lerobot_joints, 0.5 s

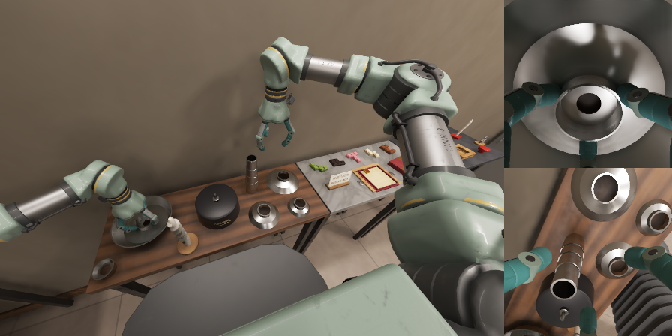R joints 104 40 -95 92 -117 115 14, 530 -230 253, 0 0 -100, -100 0 0, 74, tips 0 -45 147, 39 23 147, -39 23 147. L joints 74 47 -89 98 -132 98 22, 496 263 31, -1 0 -100, 100 -1 -1, 56, tips 0 37 147, 31 -18 146, -31 -18 146. Torso joints 390. Base. Camera 104 -24 606, 66 -21 -72, -30 -95 0
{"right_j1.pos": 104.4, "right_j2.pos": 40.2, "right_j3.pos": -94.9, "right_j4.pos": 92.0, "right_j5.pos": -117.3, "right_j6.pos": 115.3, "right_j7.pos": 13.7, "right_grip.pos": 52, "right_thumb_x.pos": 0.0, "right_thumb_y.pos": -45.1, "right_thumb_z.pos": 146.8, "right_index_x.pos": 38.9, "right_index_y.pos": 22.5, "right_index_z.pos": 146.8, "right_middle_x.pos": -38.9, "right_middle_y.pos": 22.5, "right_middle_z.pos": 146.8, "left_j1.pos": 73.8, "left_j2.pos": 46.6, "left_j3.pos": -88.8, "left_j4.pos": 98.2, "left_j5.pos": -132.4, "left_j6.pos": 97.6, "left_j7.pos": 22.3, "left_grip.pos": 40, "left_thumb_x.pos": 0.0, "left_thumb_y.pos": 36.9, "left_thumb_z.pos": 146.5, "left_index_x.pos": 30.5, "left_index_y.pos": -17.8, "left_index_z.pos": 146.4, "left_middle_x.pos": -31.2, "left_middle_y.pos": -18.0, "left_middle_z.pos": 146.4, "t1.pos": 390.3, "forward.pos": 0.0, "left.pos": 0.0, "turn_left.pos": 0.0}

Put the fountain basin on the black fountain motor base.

{"right_j1.pos": 104.4, "right_j2.pos": 40.2, "right_j3.pos": -94.9, "right_j4.pos": 92.0, "right_j5.pos": -117.3, "right_j6.pos": 115.3, "right_j7.pos": 13.7, "right_grip.pos": 47, "right_thumb_x.pos": 0.0, "right_thumb_y.pos": -41.5, "right_thumb_z.pos": 146.6, "right_index_x.pos": 36.8, "right_index_y.pos": 20.9, "right_index_z.pos": 146.8, "right_middle_x.pos": -36.8, "right_middle_y.pos": 20.9, "right_middle_z.pos": 146.8, "left_j1.pos": 87.1, "left_j2.pos": 42.6, "left_j3.pos": -87.7, "left_j4.pos": 101.5, "left_j5.pos": -128.0, "left_j6.pos": 110.8, "left_j7.pos": 22.4, "left_grip.pos": 29, "left_thumb_x.pos": 0.0, "left_thumb_y.pos": 17.5, "left_thumb_z.pos": 140.7, "left_index_x.pos": 7.4, "left_index_y.pos": -4.1, "left_index_z.pos": 136.7, "left_middle_x.pos": -7.6, "left_middle_y.pos": -3.6, "left_middle_z.pos": 136.7, "t1.pos": 390.4, "forward.pos": 0.0, "left.pos": 0.0, "turn_left.pos": 0.0}
